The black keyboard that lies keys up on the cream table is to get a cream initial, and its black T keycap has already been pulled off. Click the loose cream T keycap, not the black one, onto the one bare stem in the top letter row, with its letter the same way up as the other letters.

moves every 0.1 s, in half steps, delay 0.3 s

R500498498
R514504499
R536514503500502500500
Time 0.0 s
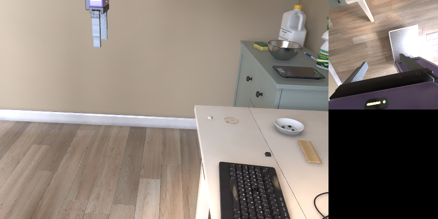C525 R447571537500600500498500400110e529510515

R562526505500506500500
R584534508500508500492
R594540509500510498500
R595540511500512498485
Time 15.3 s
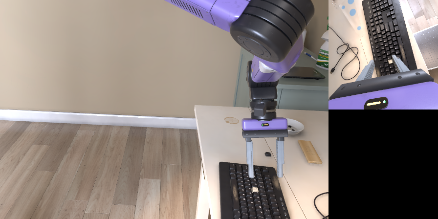C525 R573628428507594466402512514062e543521383

R492488499506500504500
R496494502
R498496500
hold
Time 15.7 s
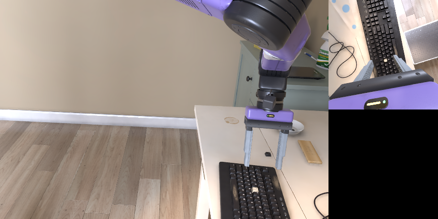C525 R569622428498597478401501513070e538515376

hold
hold
hold
hold
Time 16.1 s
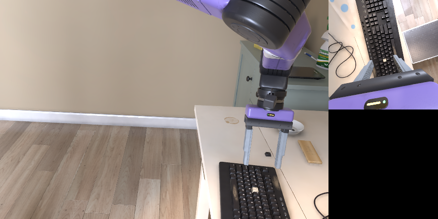C525 R569621428497598479401500513070e538515375

hold
hold
hold
hold
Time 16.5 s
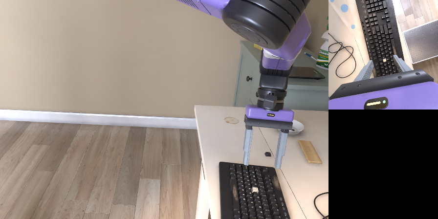C525 R569621428497598479401500513070e538515375

hold
hold
hold
hold
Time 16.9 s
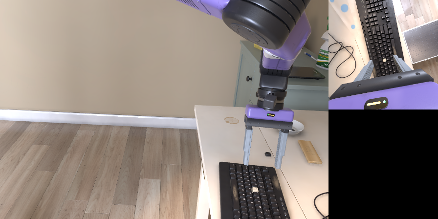C525 R569621428497598479401500513070e538515375

done
